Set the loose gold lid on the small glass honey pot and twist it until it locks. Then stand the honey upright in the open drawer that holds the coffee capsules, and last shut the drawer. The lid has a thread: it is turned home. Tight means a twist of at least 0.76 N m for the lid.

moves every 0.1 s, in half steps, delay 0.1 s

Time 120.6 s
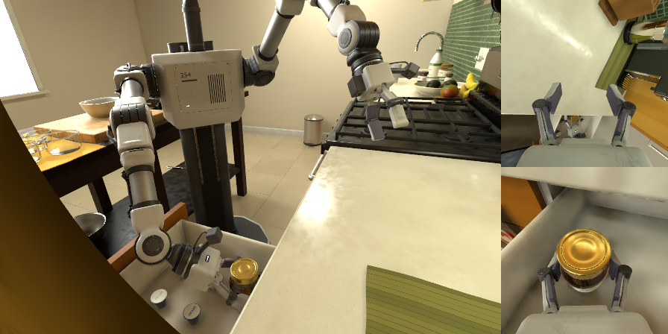C525 R494617349588547494494499400068e424542410 L570546381518581443503442419076e536461477

R498496503500500500528
hold
hold
hold
hold
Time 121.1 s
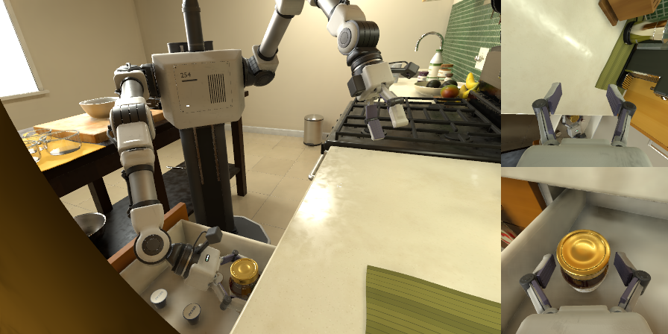C525 R494617348588547494494499400096e424543410 L570546381518581443503442419076e536461477

R493492505
R483484506
R462466506
R443448506
R426434508
R416428509
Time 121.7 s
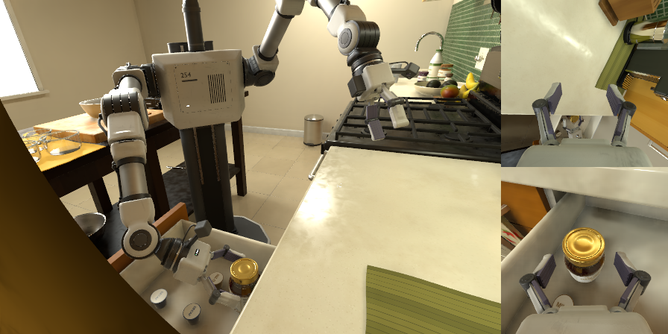C525 R488612349588547494494499400096e421532408 L570546381518581443503442419076e536461477

R410428512502500501500
R409428514501502503500
R407436524501506503500
R406444533501508503500
R404460546501512505500
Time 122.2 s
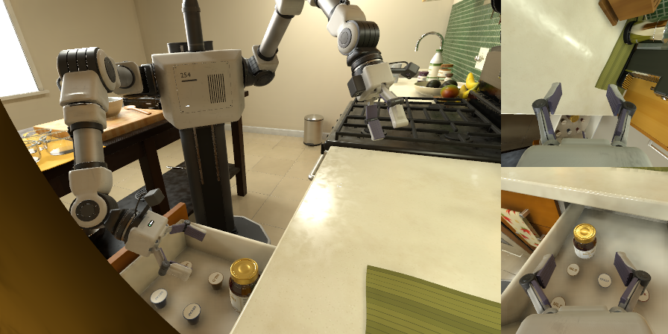C525 R466595352587548491490499400096e406508406 L570546381518581443503442419076e536461477

R404474553500516507500
R403486559502518508500
R403494564502518508500
R405502567501518510500
R410510568503518511500
